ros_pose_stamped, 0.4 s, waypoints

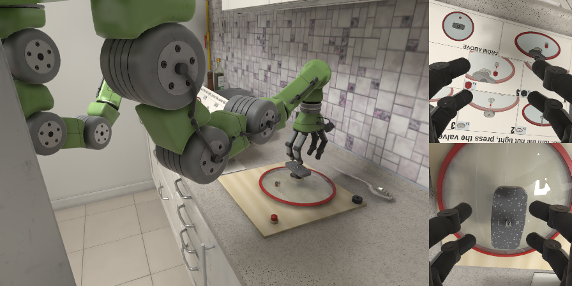R 616 -287 1030, 1 0 -100, -87 50 0, 55, tips 18 -35 147, 18 36 147, -18 35 147, -18 -35 146. L 553 243 1133, 44 -18 -88, 37 93 0, 60, tips 18 38 146, 18 -38 146, -18 -38 146, -18 38 146. Base. Camera -212 -498 1429, 76 52 -39, 55 -84 -3
right_pose: {position: {x: 0.6161, y: -0.2868, z: 1.0302}, orientation: {x: -0.500, y: 0.866, z: -0.002, w: 0.002}}
right_gripper: {position: 0.0552}
right_thumb: {thumb_x: 0.0183, thumb_y: -0.0352, thumb_z: 0.1466}
right_index: {index_x: 0.0184, index_y: 0.0359, index_z: 0.1465}
right_middle: {middle_x: -0.0184, middle_y: 0.0354, middle_z: 0.1466}
right_ring: {ring_x: -0.0184, ring_y: -0.0351, ring_z: 0.1464}
left_pose: {position: {x: 0.5529, y: 0.2432, z: 1.1333}, orientation: {x: 0.180, y: 0.952, z: -0.047, w: 0.242}}
left_gripper: {position: 0.0596}
left_thumb: {thumb_x: 0.0184, thumb_y: 0.0381, thumb_z: 0.1464}
left_index: {index_x: 0.0184, index_y: -0.0375, index_z: 0.1463}
left_middle: {middle_x: -0.0184, middle_y: -0.0375, middle_z: 0.1463}
left_ring: {ring_x: -0.0184, ring_y: 0.0380, ring_z: 0.1462}
base: {forward: 0.0000, left: 0.0000, turn_left: 0.000}

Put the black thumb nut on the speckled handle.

right_pose: {position: {x: 0.6153, y: -0.4004, z: 1.0092}, orientation: {x: -0.688, y: 0.726, z: 0.003, w: 0.000}}
right_gripper: {position: 0.0558}
right_thumb: {thumb_x: 0.0183, thumb_y: -0.0359, thumb_z: 0.1468}
right_index: {index_x: 0.0184, index_y: 0.0361, index_z: 0.1467}
right_middle: {middle_x: -0.0184, middle_y: 0.0357, middle_z: 0.1467}
right_ring: {ring_x: -0.0184, ring_y: -0.0361, ring_z: 0.1464}
left_pose: {position: {x: 0.5533, y: 0.2422, z: 1.1333}, orientation: {x: 0.180, y: 0.952, z: -0.047, w: 0.242}}
left_gripper: {position: 0.0602}
left_thumb: {thumb_x: 0.0184, thumb_y: 0.0380, thumb_z: 0.1464}
left_ring: {ring_x: -0.0184, ring_y: 0.0383, ring_z: 0.1462}
base: {forward: 0.0002, left: 0.0002, turn_left: 0.000}
